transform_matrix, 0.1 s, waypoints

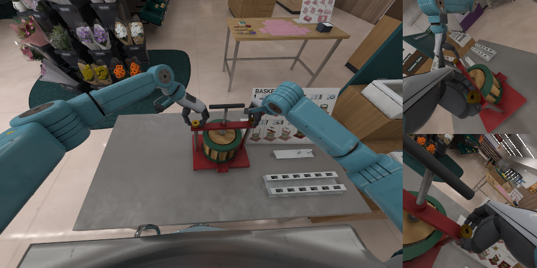R 513 -238 246, -1 0 -100, 99 -15 -1, 31, tips 14 24 123, 25 70 125, 6 69 124. L 512 0 245, 0 1 -100, 3 100 1, 30, tips 17 -24 124, 24 -69 125, 5 -69 124. Base. Head -3 53. Camera 112 -4 696, 60 -3 -80, -5 -100 0
right matrix: 0.146 0.989 -0.010 0.513 0.989 -0.146 -0.003 -0.238 -0.005 -0.009 -1.000 0.246; gripper: 0.031; thumb: 0.014 0.024 0.123; index: 0.025 0.070 0.125; middle: 0.006 0.069 0.124
left matrix: -1.000 0.030 0.003 0.512 0.030 0.999 0.015 0.000 -0.003 0.015 -1.000 0.245; gripper: 0.030; thumb: 0.017 -0.024 0.124; index: 0.024 -0.069 0.125; middle: 0.005 -0.069 0.124
base: 0.000 0.000 0.000
head: -0.051 0.923

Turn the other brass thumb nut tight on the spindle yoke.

right matrix: -0.103 0.995 -0.009 0.513 0.995 0.103 0.004 -0.238 0.005 -0.009 -1.000 0.246; gripper: 0.033; thumb: 0.015 0.024 0.124; index: 0.025 0.072 0.125; middle: 0.006 0.070 0.124
left matrix: -0.977 -0.212 0.000 0.511 -0.212 0.977 0.007 -0.001 -0.002 0.007 -1.000 0.246; gripper: 0.033; thumb: 0.017 -0.023 0.124; middle: 0.005 -0.071 0.124
base: 0.000 -0.001 -0.001
head: -0.043 0.923
